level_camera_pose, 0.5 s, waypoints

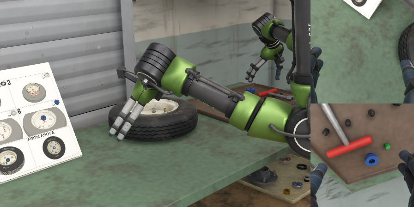R 425 420 1706, -20 95 24, -93 -10 -36, 120, tips 0 -69 146, 12 68 146, -12 68 147. L -83 352 1050, -46 81 37, 37 -20 91, 126, tips 0 75 146, 12 -74 146, -12 -74 146. Base. Camera 505, -1 29 96, 100 4 0
R606605676480595524407490464120t500500500i500500500m500500500 L479588512454581537537480591126t500500500i500500500m500500500 B500500500

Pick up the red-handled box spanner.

R611605681480594528414497449120m500499500 L479588513454581537537480591126t500499500
